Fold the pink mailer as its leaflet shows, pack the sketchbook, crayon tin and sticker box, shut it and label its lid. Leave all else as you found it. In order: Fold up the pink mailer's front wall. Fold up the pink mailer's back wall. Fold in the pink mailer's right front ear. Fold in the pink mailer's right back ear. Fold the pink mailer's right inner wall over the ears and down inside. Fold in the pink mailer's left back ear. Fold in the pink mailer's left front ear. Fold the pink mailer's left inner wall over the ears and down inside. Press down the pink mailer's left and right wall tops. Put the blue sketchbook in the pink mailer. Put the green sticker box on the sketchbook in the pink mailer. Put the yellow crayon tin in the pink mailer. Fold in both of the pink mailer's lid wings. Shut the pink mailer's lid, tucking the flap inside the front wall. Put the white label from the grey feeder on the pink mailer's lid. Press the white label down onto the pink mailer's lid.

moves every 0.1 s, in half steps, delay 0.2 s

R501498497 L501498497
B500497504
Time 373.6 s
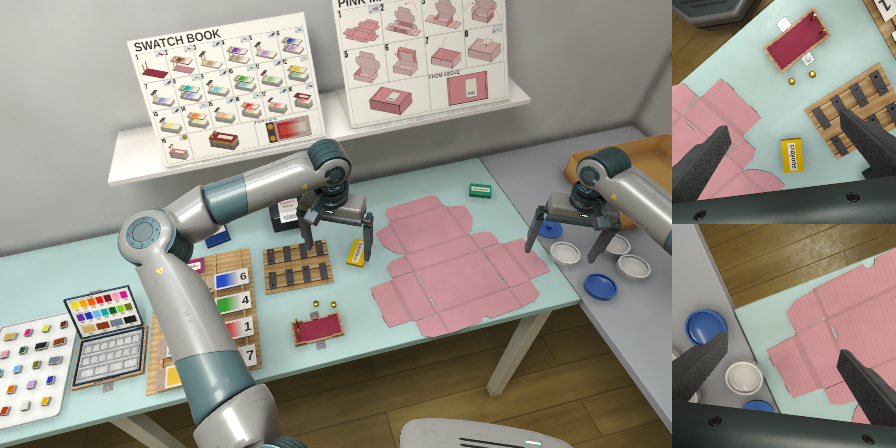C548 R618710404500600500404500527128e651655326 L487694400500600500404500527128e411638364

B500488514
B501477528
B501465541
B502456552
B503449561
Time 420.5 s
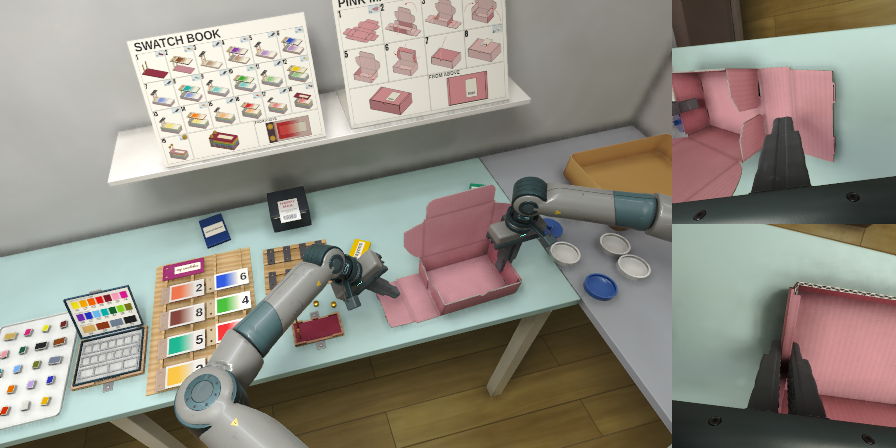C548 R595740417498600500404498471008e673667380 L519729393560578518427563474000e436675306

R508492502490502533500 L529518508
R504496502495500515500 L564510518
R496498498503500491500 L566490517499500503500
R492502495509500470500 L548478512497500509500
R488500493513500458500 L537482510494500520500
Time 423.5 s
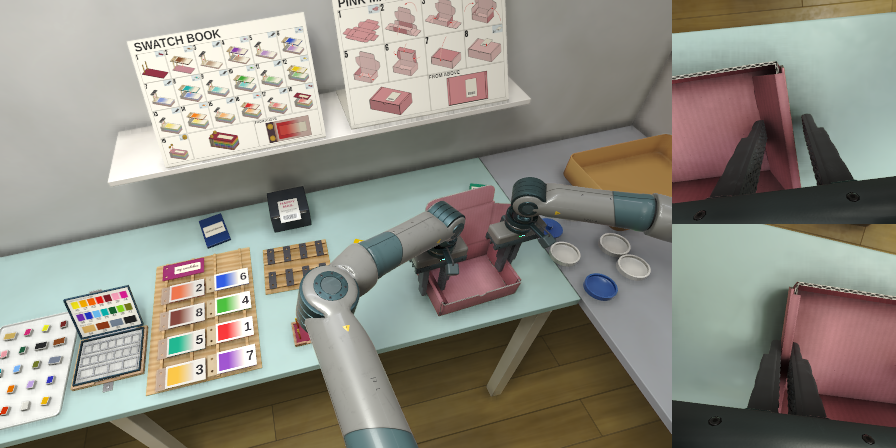C548 R595740417500600500404500471008e672667381 L546740402500600500404500471042e485658344

hold
hold
hold
R502520496498500501506 L502512499500500500497
R503526498 L503524501
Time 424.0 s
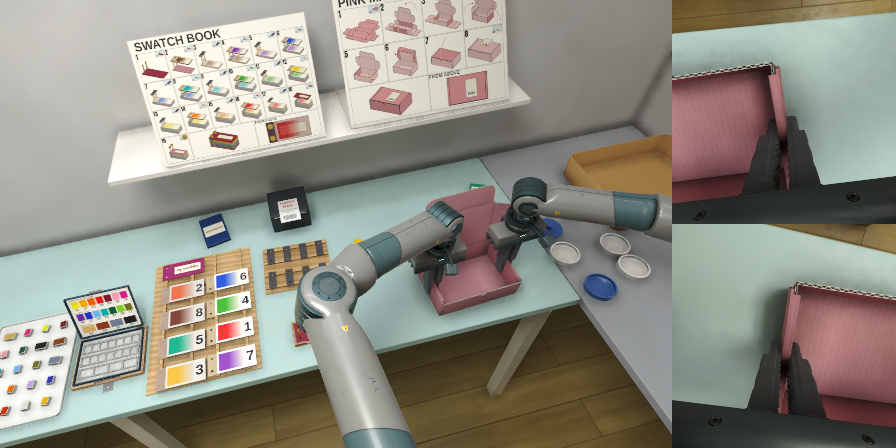C548 R595740417500600501404500472008e672667381 L545740402500600500404500471008e484658344

R503530498 L503530501e507514503
R503532498500500500506 L503536501500500500506
R503530498499500498500 L503536501
R501522497 L502526499499500498506
hold
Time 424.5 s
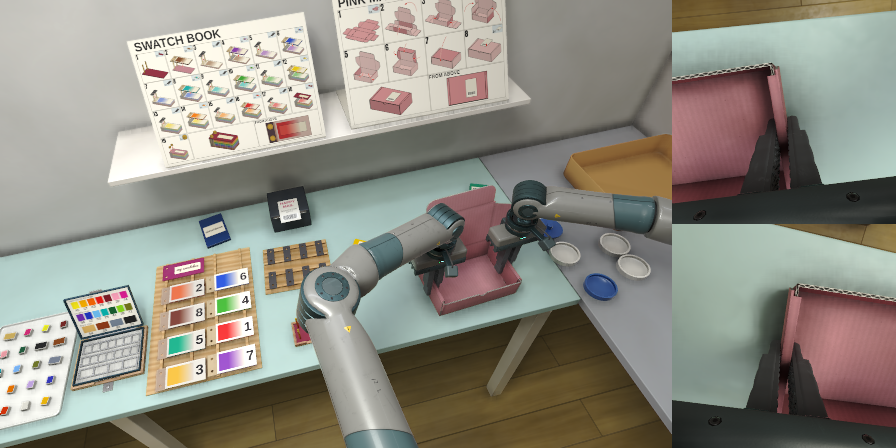C548 R595743417499600501404500472010e672669381 L545743402499600500404499472010e485658344

hold
hold
R501506497500500500492 L502506499500500500492
R501504497 L502504499
hold
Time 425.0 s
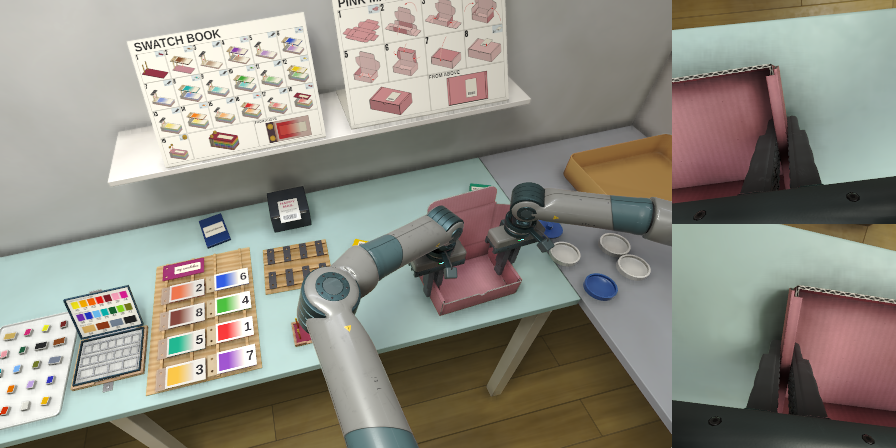C548 R595744417500600500404500472009e672669381 L545744402499600500404499472009e485659344

hold
R501508497 L502508499
R501514497 L501514497
R501518497 L501518497
R501522497 L501522497
R501524497 L502524499
hold
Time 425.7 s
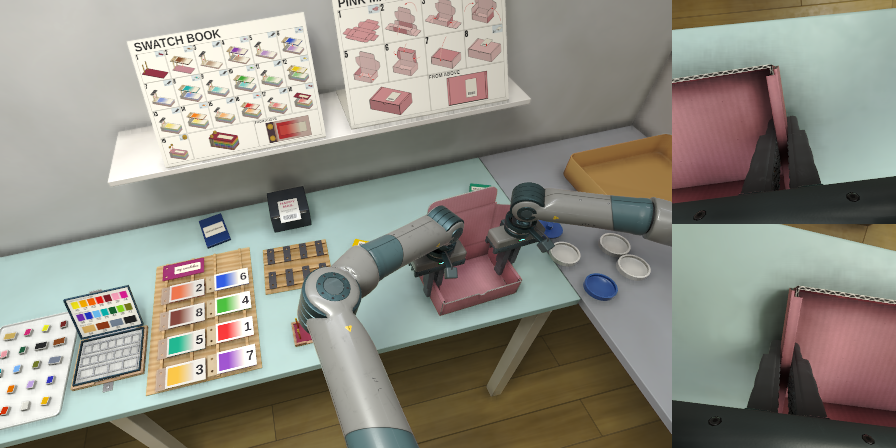C548 R595744417500600500404500472009e672670381 L545744402499600500404499472009e486659345

hold
hold
R501512497498500501513 L501512497499500498513
R501502497 L501500497
R500480500 L500480500
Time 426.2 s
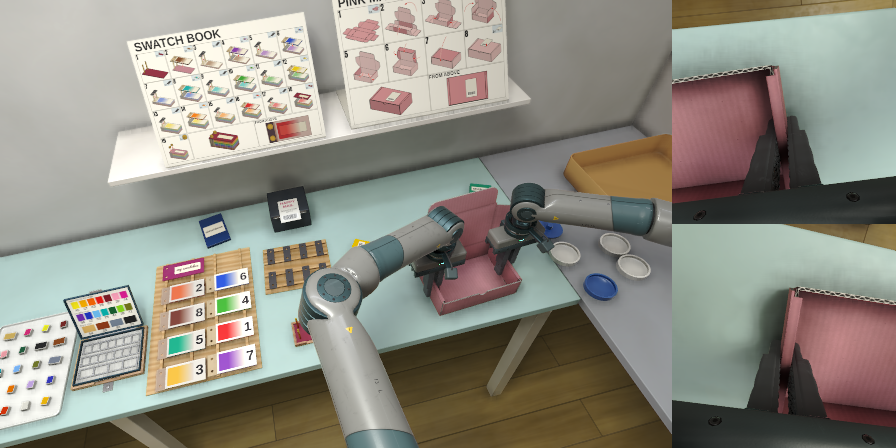C548 R595744417500600501404500472010e672670381 L545744402499600500404499472010e486660345

R501464497 L501464497
R500466496 L500468496
hold
hold
L499498498
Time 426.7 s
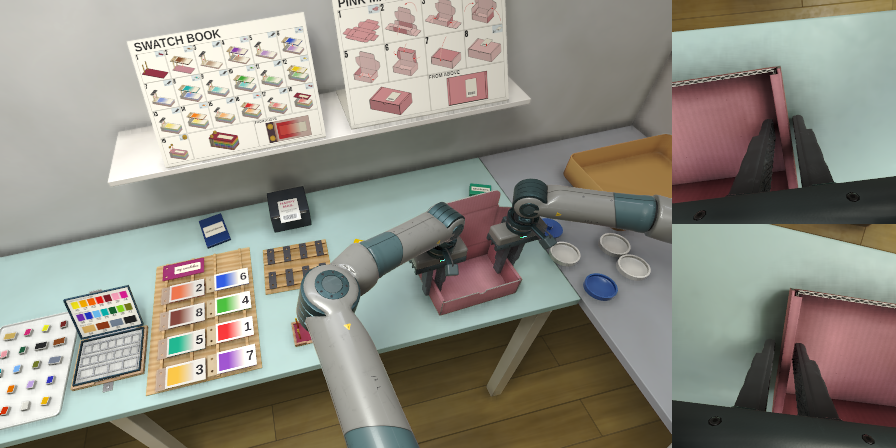C548 R596742417499600500404499472022e673668380 L546742402500600500404500472022e485658344

hold
hold
hold
R498498497 L498498497
R498498497 L495498496
hold
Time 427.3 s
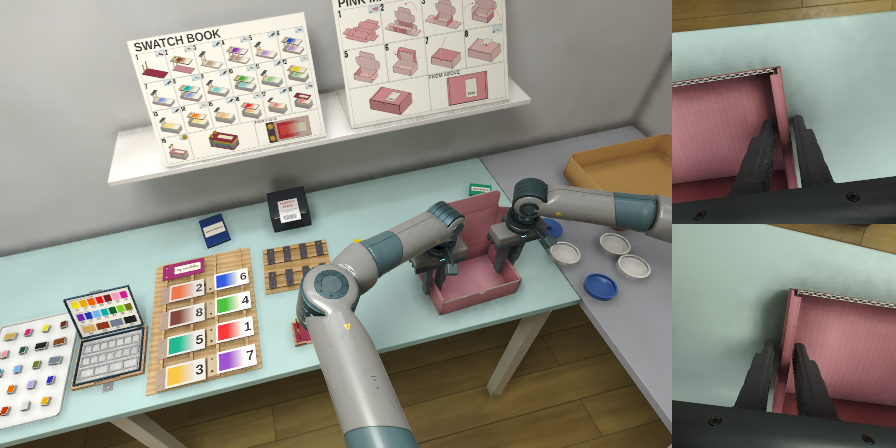C548 R596741417499600500404499472022e673668380 L546741402500600500404500472022e485657344

hold
hold
hold
R498472497 L501472497
R498444497 L501446497
R498424497 L501426497
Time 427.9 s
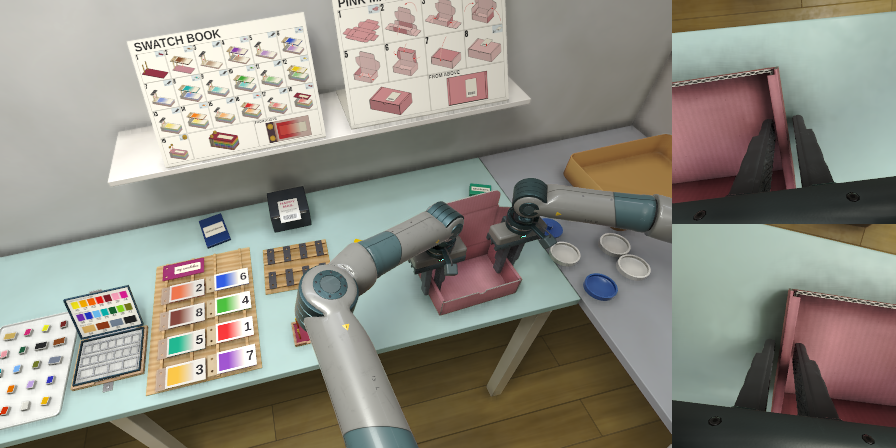C548 R595741417499600500404499472022e673668380 L545741402500600500404500472022e485657344

R501424497 L497426495
R510448501 L487448494
R520476506e509486496 L478476492
R519504504e508498497 L478506492
R511522502 L487522494
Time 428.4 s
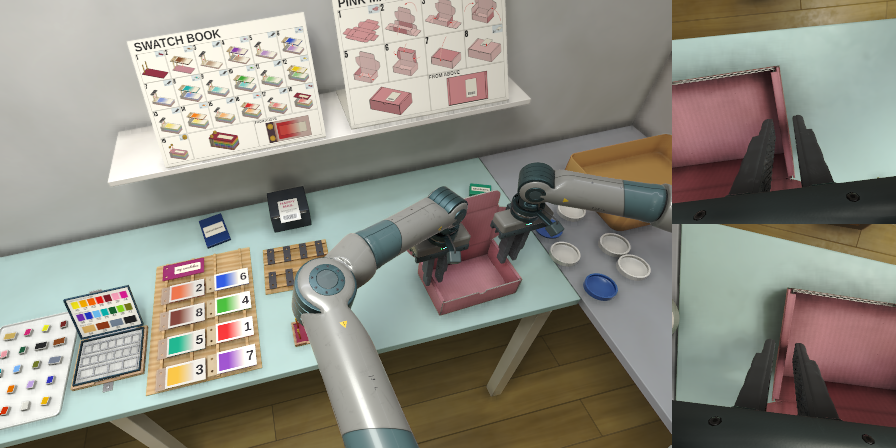C548 R596729417499600500404499472022e673662380 L545729401500600500404500472022e484650343

R503534498 L495534496
R501538497 L498538497
R501538497 L498538497
hold
hold
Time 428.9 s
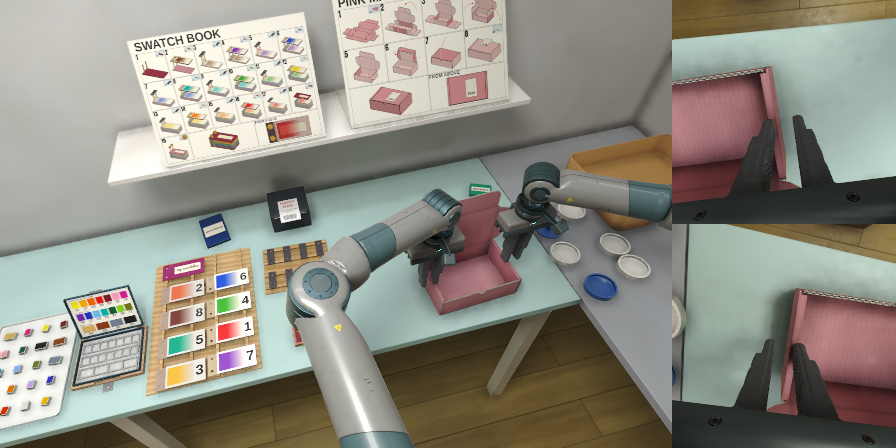C548 R598730418498600501404499472022e675662380 L542730401500600501404501472022e481652342

hold
hold
hold
R504490495 L497496495
R508446495501500494500 L496456491498500504500e505460497
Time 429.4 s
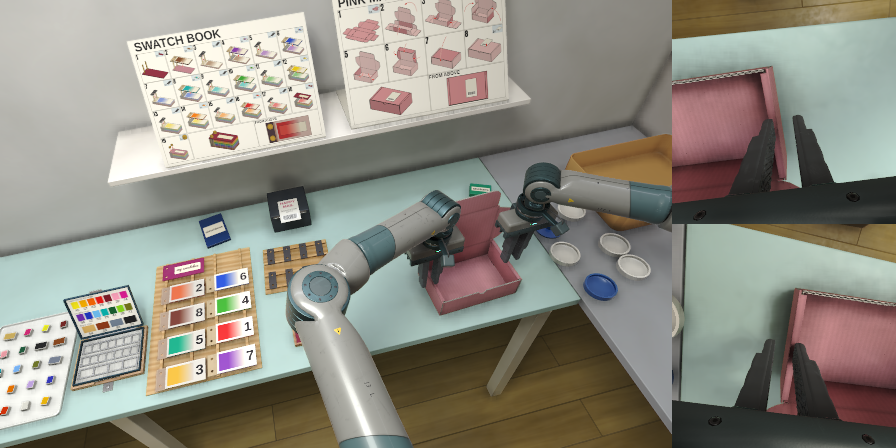C548 R598731418498600501404498472022e675663380 L543730401501600501404502472022e481653342

R524408501509510496500 L488418489504496507500e494438487
R547384510521520499540 L473390484514492510500e483420478
R577410524528528499540 L443406477521488515500
R601452542531530499540 L413440482528484518540
R613486558532530501522 L391474489531482518540
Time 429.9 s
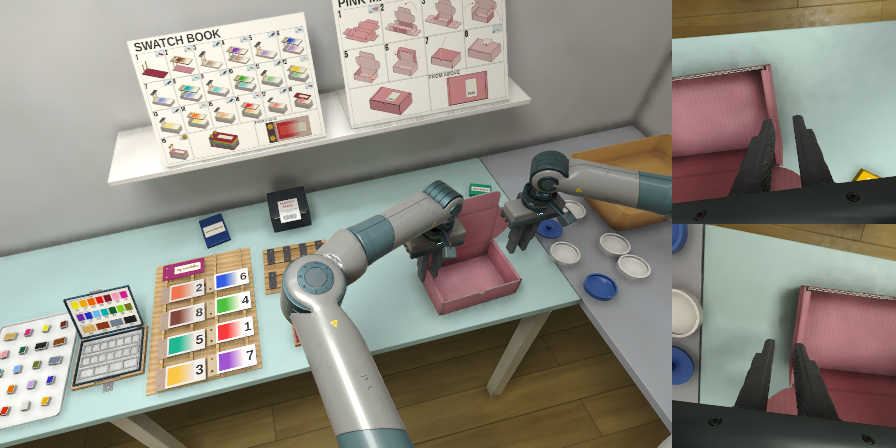C548 R602720419500600505403501476033e679657378 L541721400498600503405499470022e480644340

R618502565531530504500 L382494490531482518540
R621504563532530506500 L380500487532482517536
R615502557529528505500e581512448 L379502485534482516500
R581500538521520503500e553506464 L379500485534482516500
R541500519e524502482 L380502487534484516500
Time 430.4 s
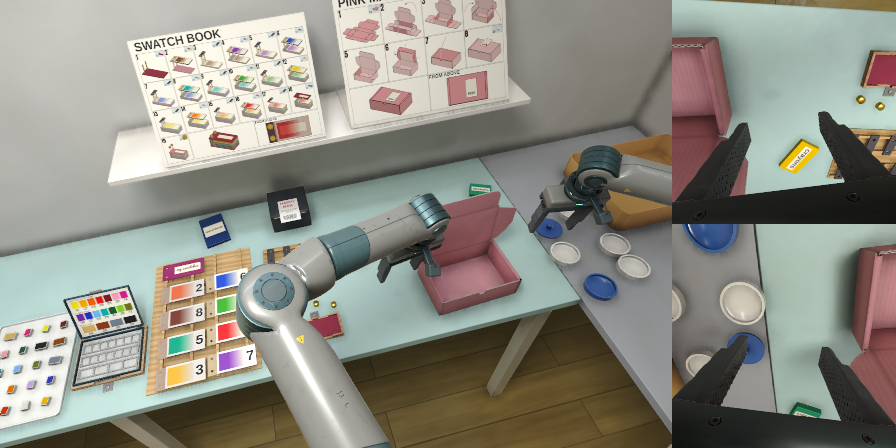C548 R625714430501596527400502499084e697656368 L519714398484596524410495457093e464636329

Re502504496 L379504490536484515500e433508441
R501498502 L385504488535484513500
L420500490525490510500
hold
L488498496504498502500
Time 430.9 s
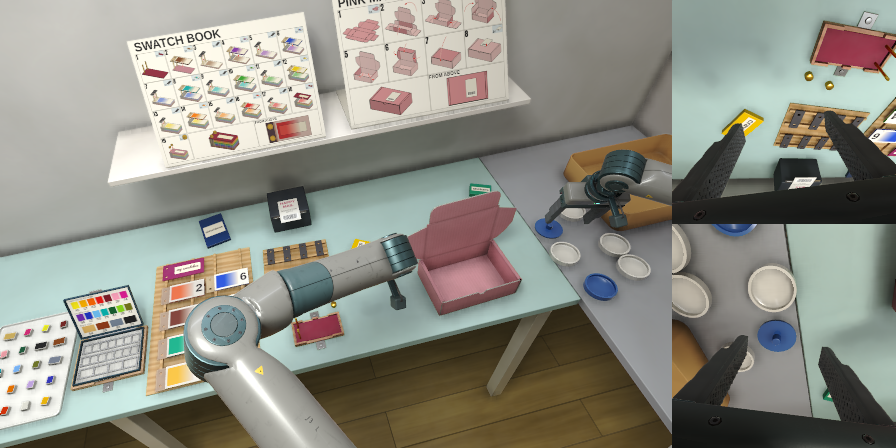C548 R635715436503593535400500508084e704657363 L493714396470584545416499446093e449636315

hold
L499500498
hold
hold
B501501500
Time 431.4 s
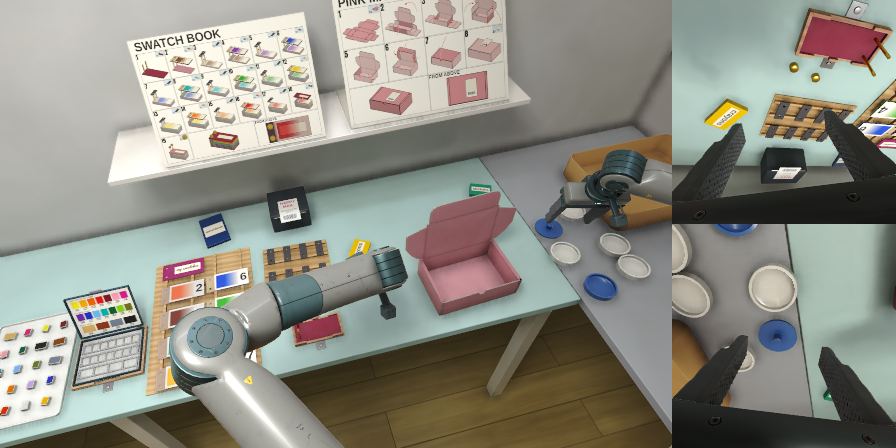C548 R636715436503593535400500508084e704657363 L488714395467581549417500444093e446637312

B505507496
B513518488
B522530480
B530538475
B534543472
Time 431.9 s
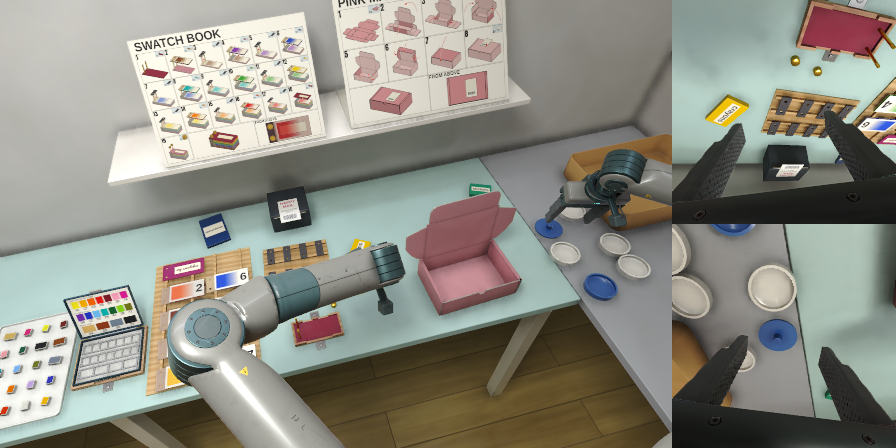C548 R635715436503593536401500510084e702657363 L487714399467581550416500446093e443637316

B535544470
B532541472
B527534476
B519524483
R504498495501500502500 B510513491
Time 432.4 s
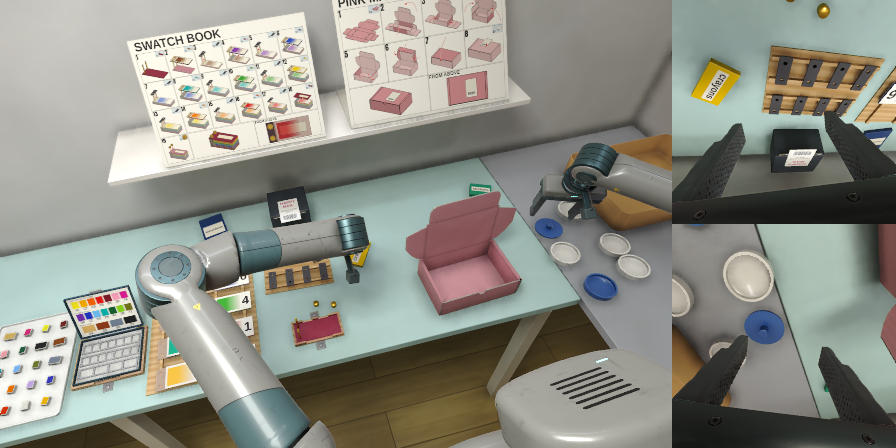C548 R627715442508594535402500521084e687657361 L476715421473581552411500455093e425637342

hold
hold
R503498498
hold
hold
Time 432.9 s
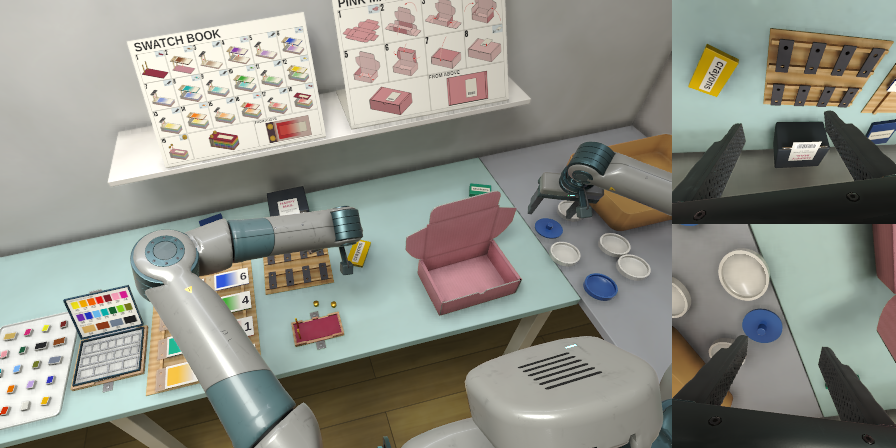C548 R626715442508593535403500523084e683657361 L475714425474581553410500457093e420637350

hold
hold
hold
hold
hold
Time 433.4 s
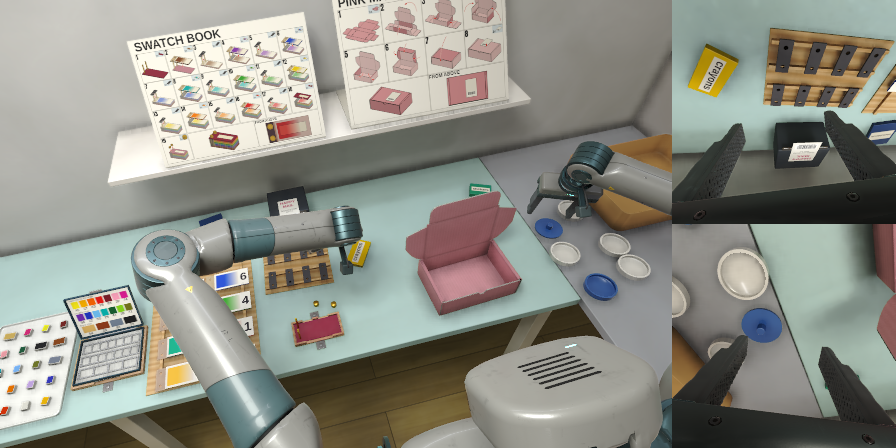C548 R626715443508593535403500523084e683657361 L475714425474581553410500457093e420637350

R496498505 L493500500
R487504542 L459502510
R476510582 L420504523
R464516611 L390506533
R457518622 L378508536
R447518622 L377506534
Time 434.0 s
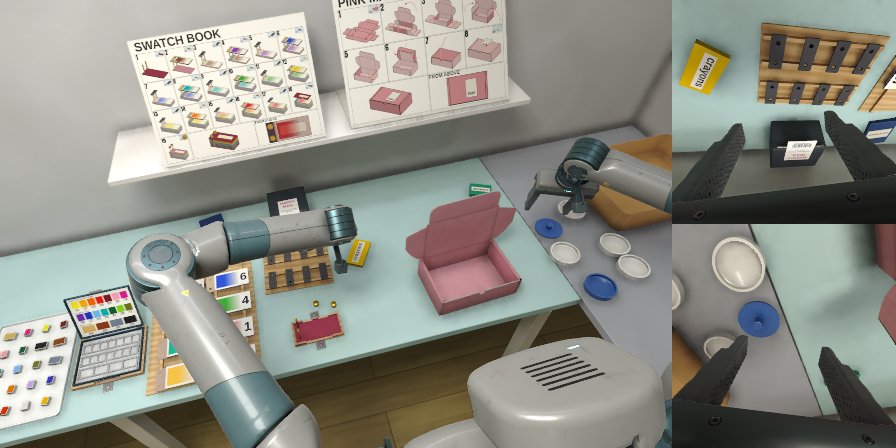C548 R625716449508594535403499523084e679658365 L469715427474581553410500457093e417638348

R440522614 L379506533e455520455
R426524607 L379506533e462516460
R416528599 L380506535
R407530593 L380506535
R408530583503500498500 L380506535
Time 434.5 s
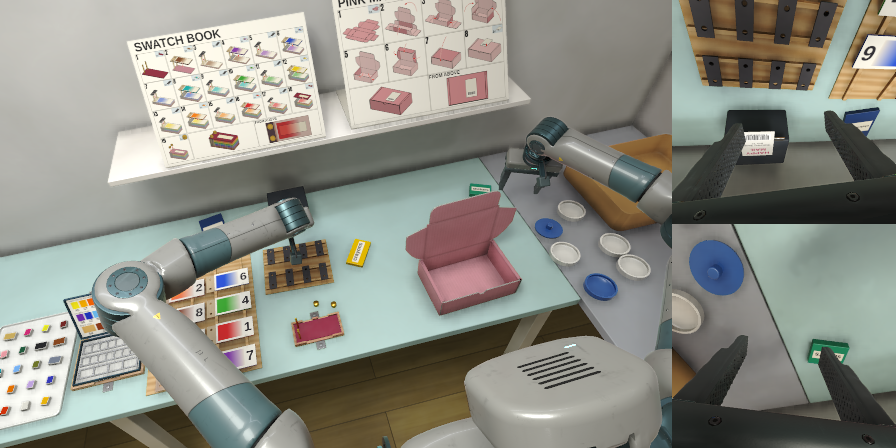C548 R614721474508594534403500523084e658660381 L444717435475581553410500457093e405643337

R431520556 L380506535
R463510528 L380506535
L381504533
L381504533e498518504
L382504535
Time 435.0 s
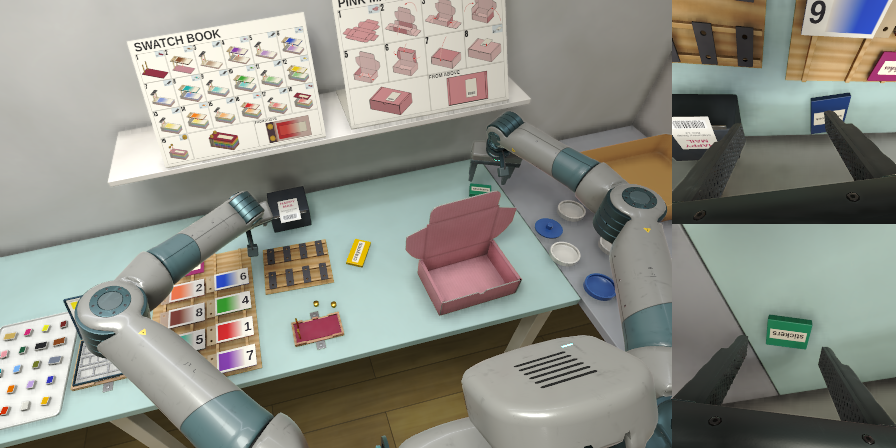C548 R598726490509594534403501523084e633663391 L418719444475581553410500457093e400647332

L387506535
L420504523
R501498497
hold
hold
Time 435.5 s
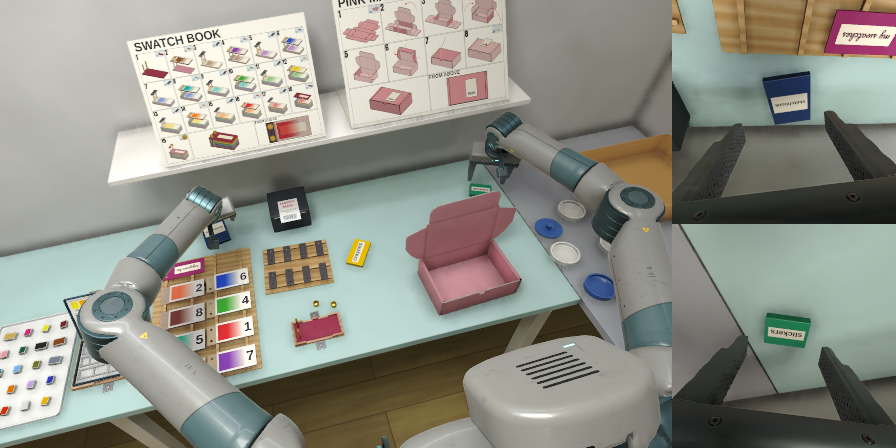C548 R598727490509593535403500523084e633663391 L393721451475581553410500457093e399651332

hold
L502496499
hold
hold
R506498498
hold
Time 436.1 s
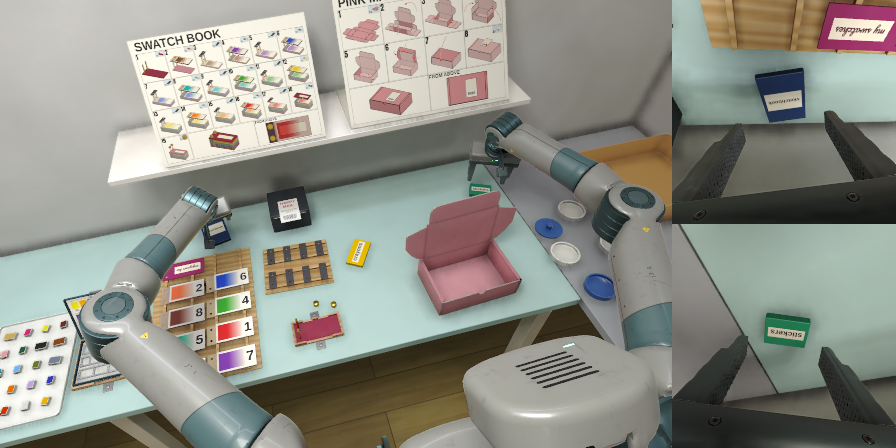C548 R598726490509593535403500523084e633663391 L392721452475581553410500457093e399651332

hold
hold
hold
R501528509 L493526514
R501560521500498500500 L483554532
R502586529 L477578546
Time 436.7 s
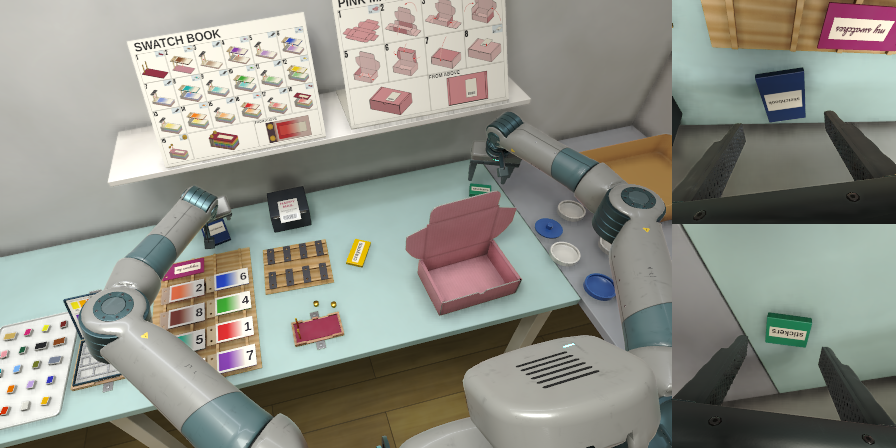C548 R598726490509593535403500523084e633663391 L392721452475581553410500457093e399651332

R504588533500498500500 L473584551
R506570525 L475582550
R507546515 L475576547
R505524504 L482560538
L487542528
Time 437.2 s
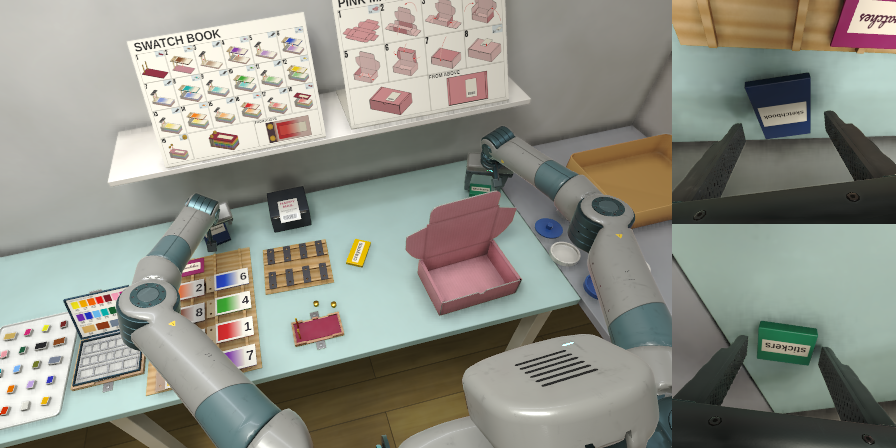C548 R599743497508594535402500522084e625671393 L387737462475581553410500457093e406661341

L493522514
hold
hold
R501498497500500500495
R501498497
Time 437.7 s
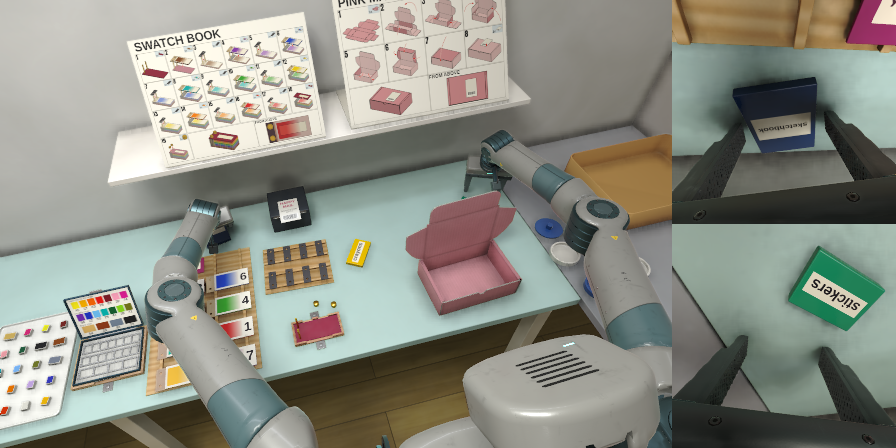C548 R599745497508593535402500522084e623673393 L384745467475581553410500457093e412669349

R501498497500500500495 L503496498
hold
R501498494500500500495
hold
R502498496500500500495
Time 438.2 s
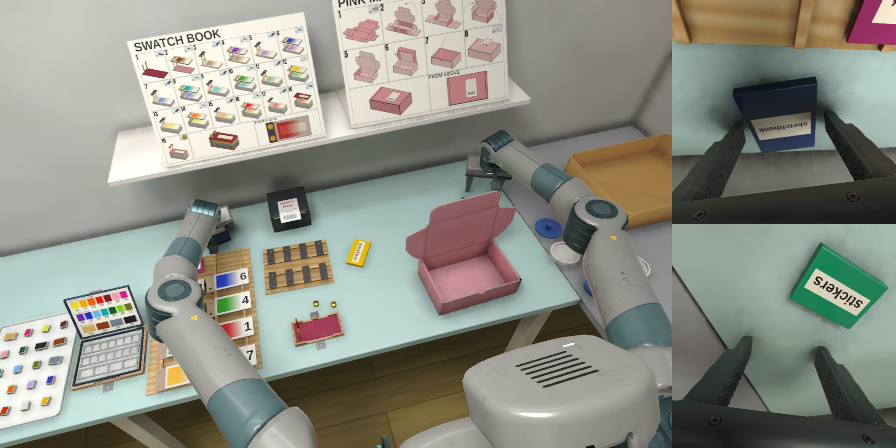C548 R599745497508593535402500522069e622674393 L384745467475581553410500457093e413669349

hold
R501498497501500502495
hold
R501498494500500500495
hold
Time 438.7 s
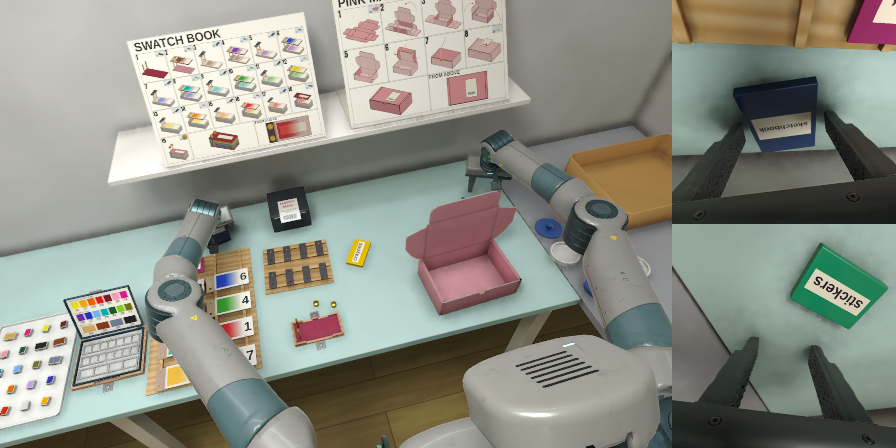C548 R599745497508593535402500522059e622674393 L384745467475581553410500457093e413669349

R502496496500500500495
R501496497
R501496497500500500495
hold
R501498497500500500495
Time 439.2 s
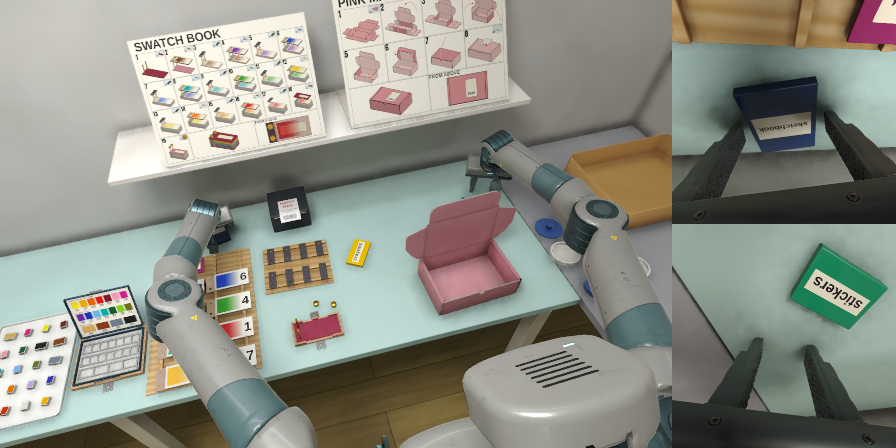C548 R599745497508593535402500522044e623674393 L384745467475581553410500457093e413669349

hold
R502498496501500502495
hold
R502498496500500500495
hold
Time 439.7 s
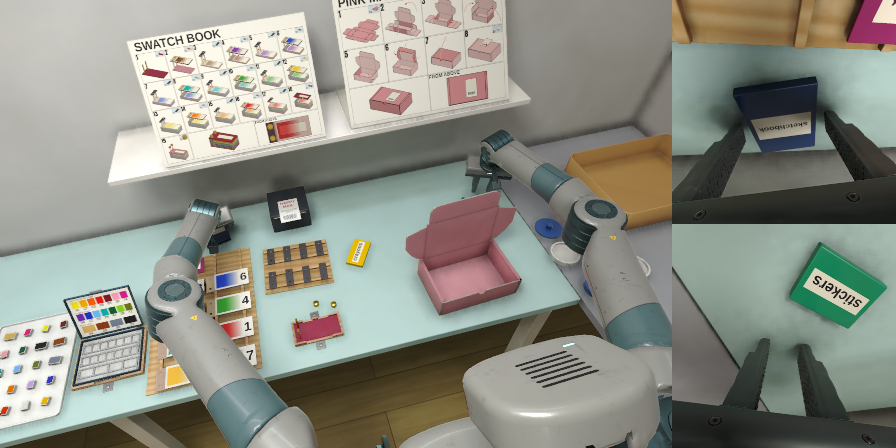C548 R599745497508593535402500522034e622674393 L384745467475581553410500457093e413669349

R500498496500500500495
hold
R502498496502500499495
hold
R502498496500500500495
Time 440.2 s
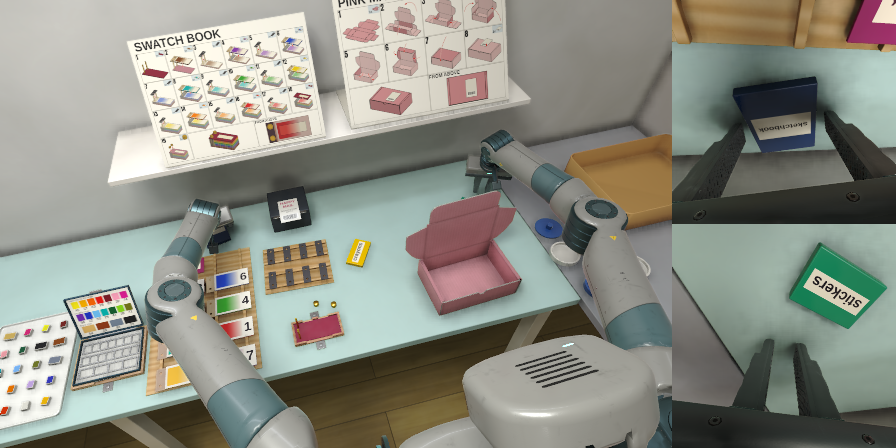C548 R599745497508593535402500522019e622674393 L384745467475581553410500457093e413669349

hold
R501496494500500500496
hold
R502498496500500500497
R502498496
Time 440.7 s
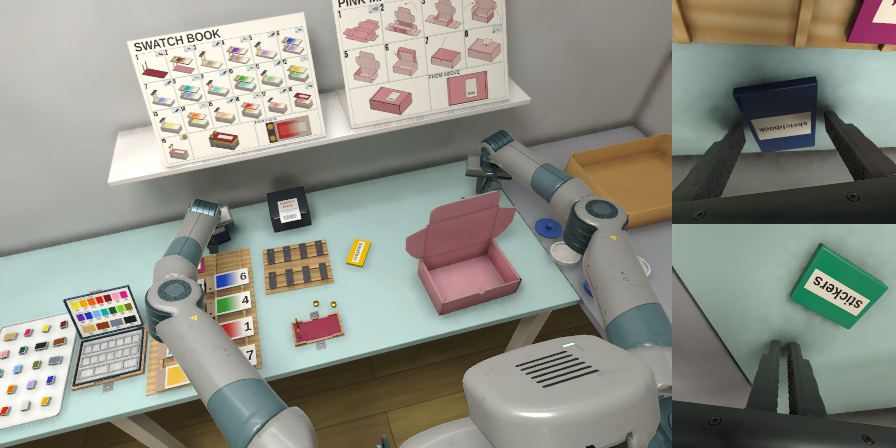C548 R599745497508593535402501522010e622674393 L384745467475581553410500457093e413669349

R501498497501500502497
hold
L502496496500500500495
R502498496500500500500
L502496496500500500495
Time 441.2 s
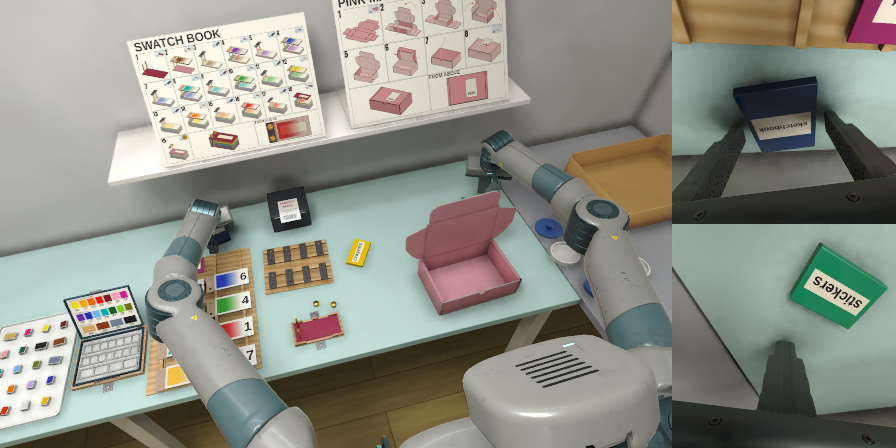C548 R599745497508593535402500522000e623674393 L384745467475581553410500457093e413669349

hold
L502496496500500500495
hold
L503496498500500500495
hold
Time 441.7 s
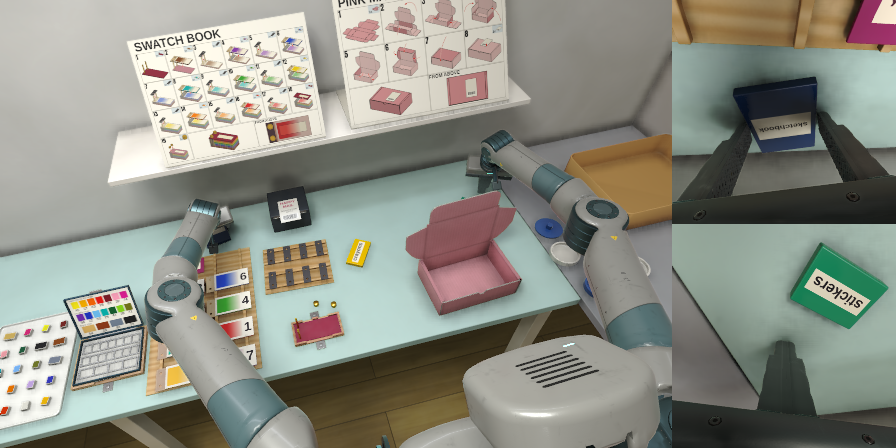C548 R599745497508593535402500522000e623674393 L384745467475581553410500457078e412669349

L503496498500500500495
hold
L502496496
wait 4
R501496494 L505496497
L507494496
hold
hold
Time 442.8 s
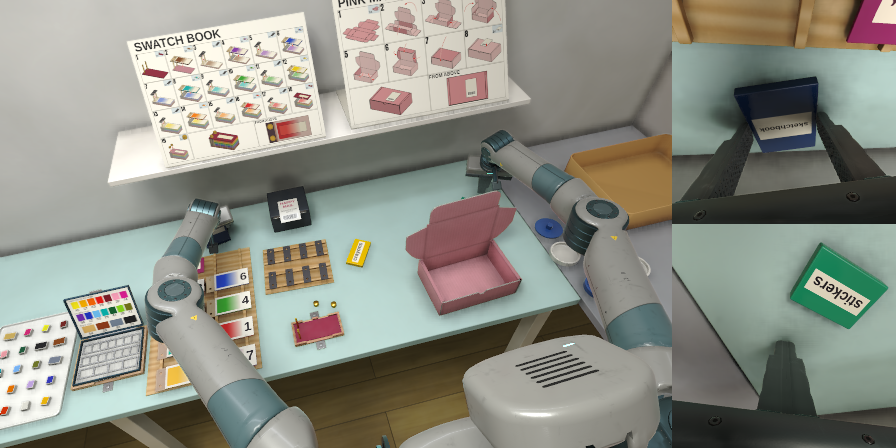C548 R599745497508593535402500522000e623674393 L384745467475581553410500457075e413669349

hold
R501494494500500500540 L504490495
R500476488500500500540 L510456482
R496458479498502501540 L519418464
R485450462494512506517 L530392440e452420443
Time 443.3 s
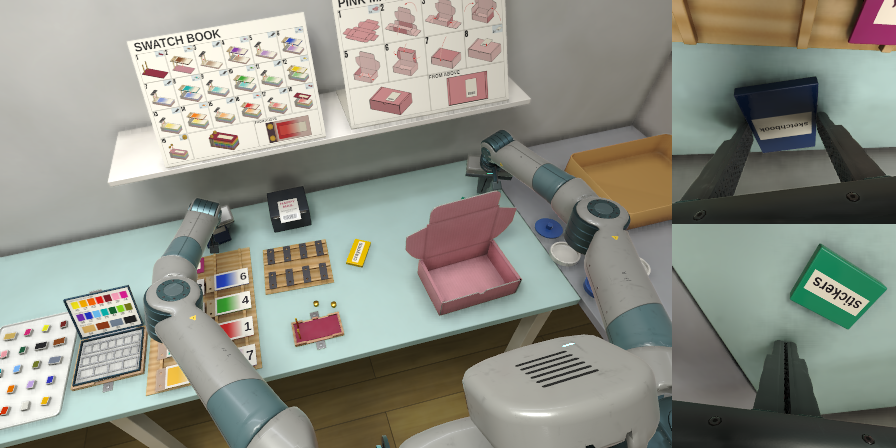C548 R599745497508593535402500522002e623673393 L385744467475581553410500457075e412668348

R474458448489524512540 L542388425
R461476439485532517535 L559404417
R454490437483536518500 L575422416
R453498435480536517500 L593446419499502498500
R456502435481534515500 L608462421
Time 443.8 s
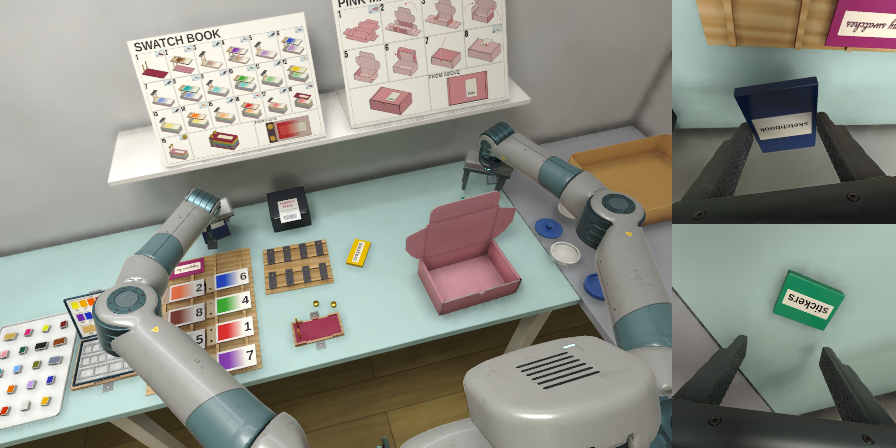C548 R594737488506596528406495535085e627669392 L393724454474581553410500457075e402653336

R470500453485524510500 L619478426499504498500
R484504475 L623488428
R496518493 L625494432500504500500
R501536502 L625496432500504500500e505486504
R503540505 L627496431e510484512
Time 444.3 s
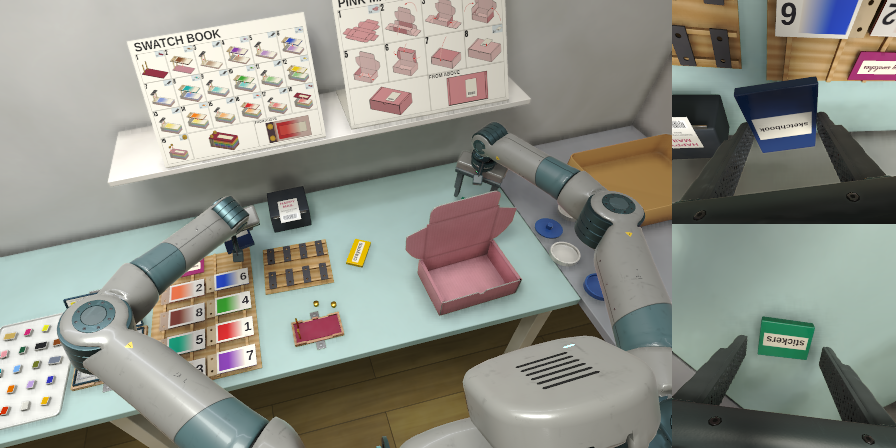C548 R587738479503598517415493553085e627669392 L416717438476581554409500458075e396647326

R503534505 L627496431497504499500e520480523
R503520501 L627496431497504499500
R502508499503500501495 L625496432497504499500
L625494432499504498500
R502498499500502500495 L625494432499504498500
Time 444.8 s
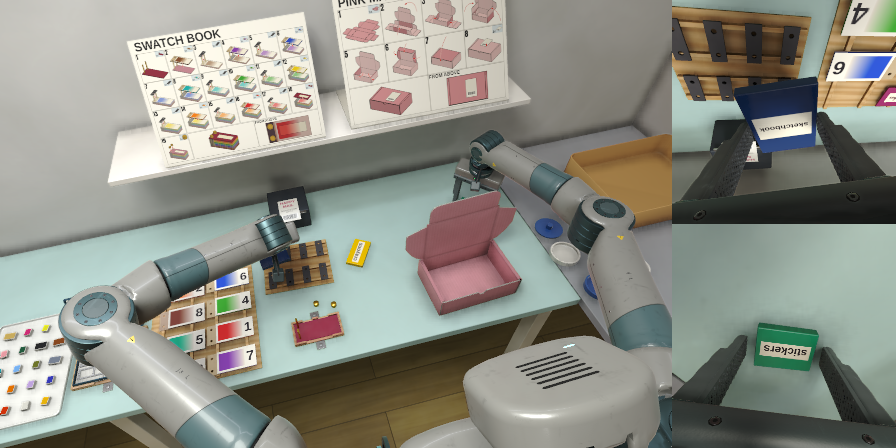C548 R587745480502599517415493553085e625673393 L442717423477581554408500461075e398643327

R501498497 L625496432500504500500e549480559
R501498497500500500495 L623498433500504500500e558478565
L623496433
R503498498500500500495 L625496432497504499500
R501498497500500500500 L625496432497504499500
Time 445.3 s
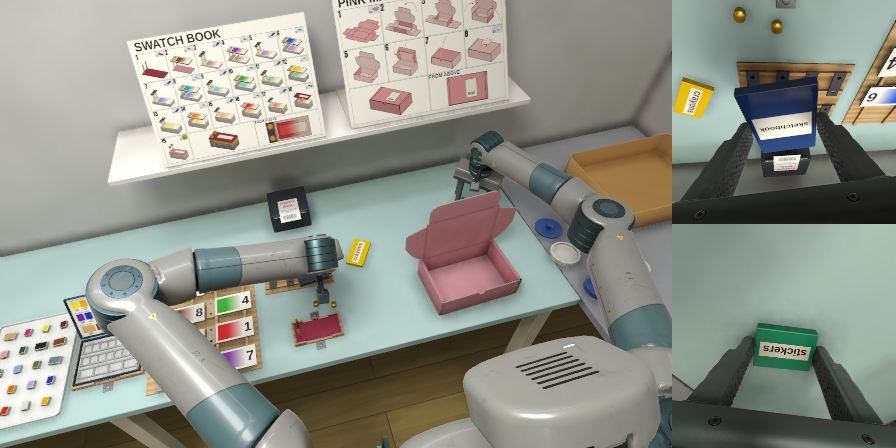C548 R587745480502599517415493553070e625673393 L468716409478580555407501463075e406639337

R501496497500500500495 L623496433
R501496497 L622496434500504500500e607480578
R501496497500500500495 L624496437500504500500e616482577
L628496448500504500500e630484576
L633498462500504500500e636490572
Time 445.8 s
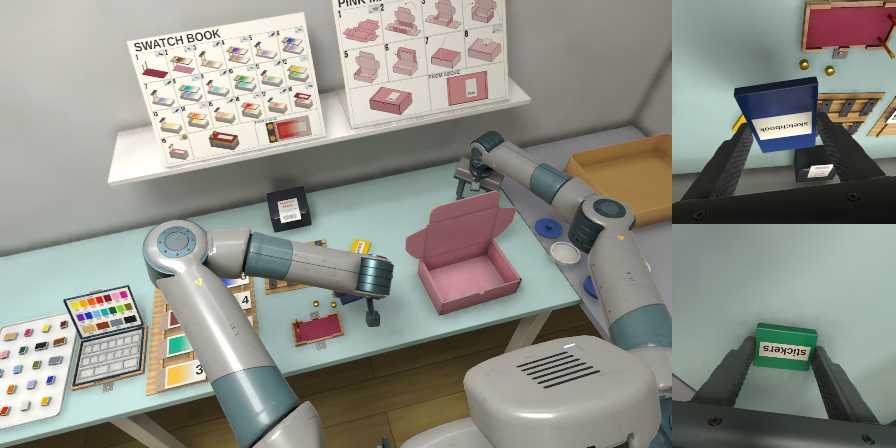C548 R587745480502599517415493553066e625673393 L494716395480581555406500465075e425635353

L634498483500504500500e640496562
L635498503e636502553
L634500521499504498500e627506542
L633500533501504497500
L630500543502506499500
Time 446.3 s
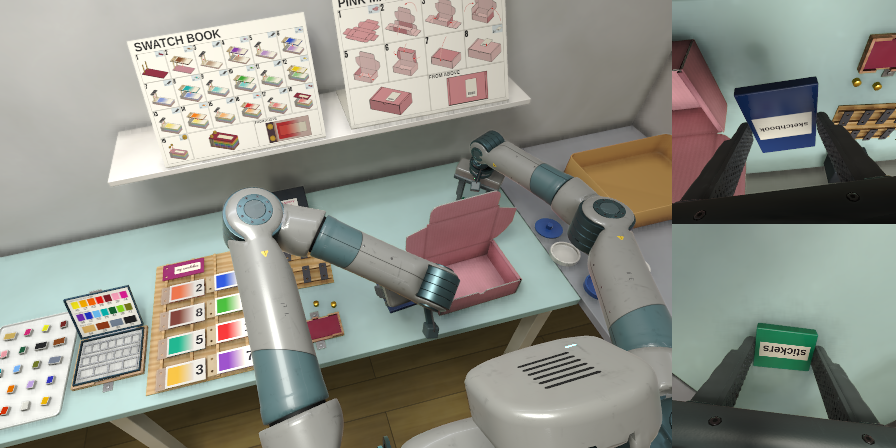C548 R587745480502599517415493553066e624673393 L522715390481581556405500467075e455632368

L629500545
L627500547502504499500
L629500545501504497500
L628500548
L628500548
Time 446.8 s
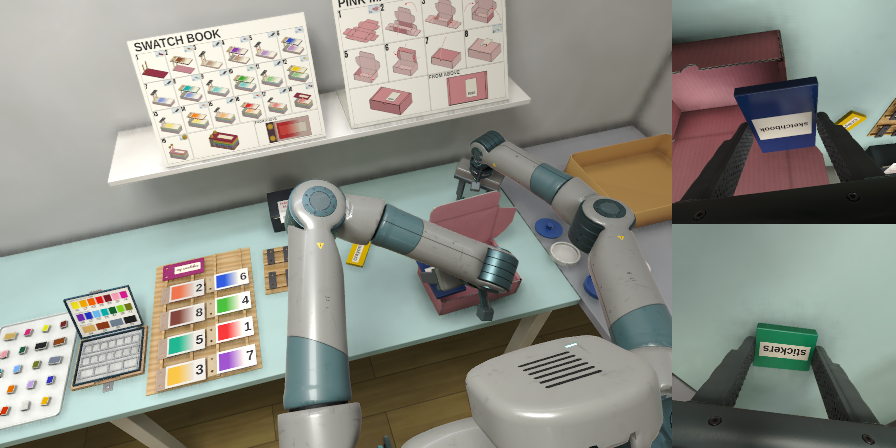C548 R587745480502599517415493553066e625673393 L550716399482581556405499470075e481634374

L627500549
L619500545
L584498531
L544496517
hold
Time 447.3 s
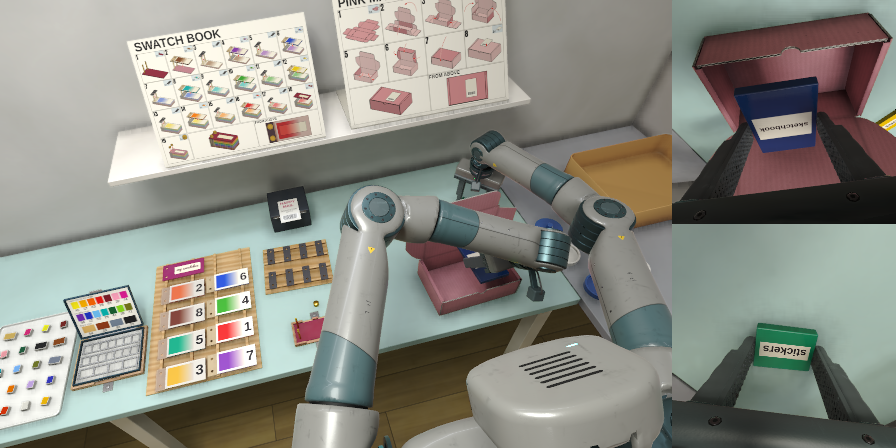C548 R587745480502599517415493553066e625673393 L578717409483581555405500470075e505639373

hold
hold
hold
hold
hold
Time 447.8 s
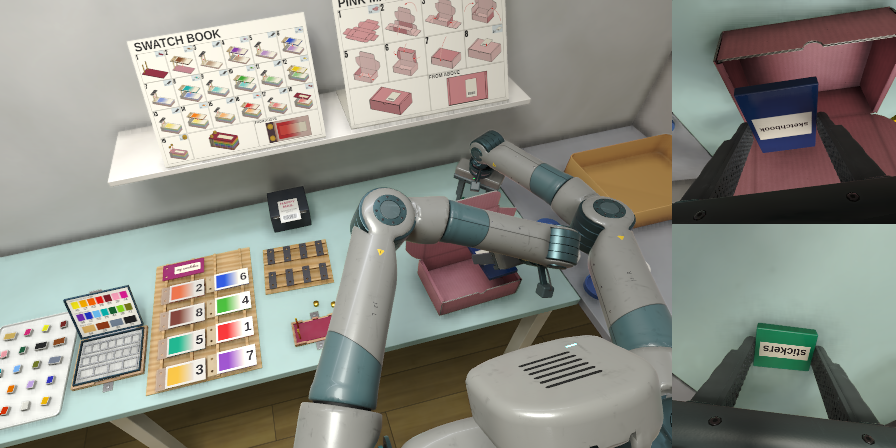C548 R587745480502599517415493553066e624673393 L581717411484581556404501471075e510640373

L494498499
hold
hold
hold
hold
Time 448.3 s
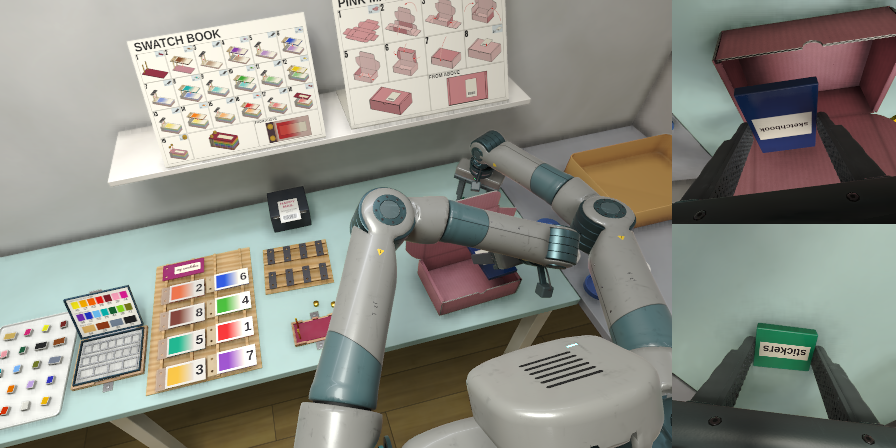C548 R587745480502599517415493553066e624673393 L581717411483581556404501471075e510640373

L495528510
L491556520
L491582523
L494590516
L496592505
L499588498
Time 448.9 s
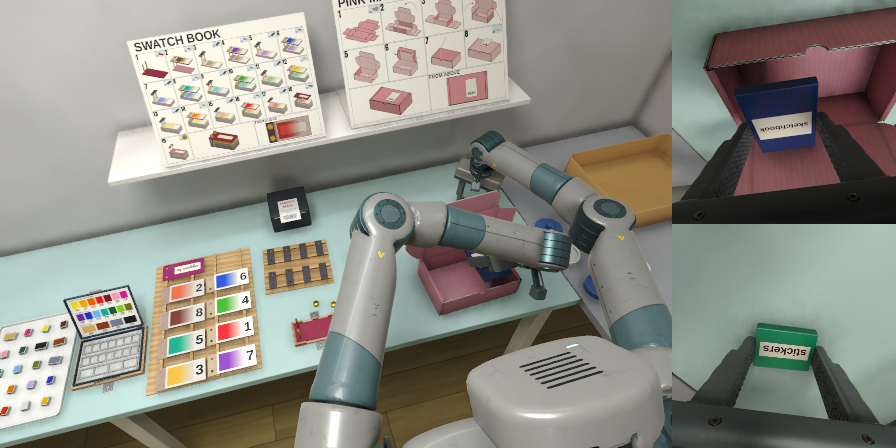C548 R587745480502599517415493553066e624673393 L580725414483581556404500471075e510645374

L499570498
L499548498
L499524498
L498510497500500500510
L499500498500500500509
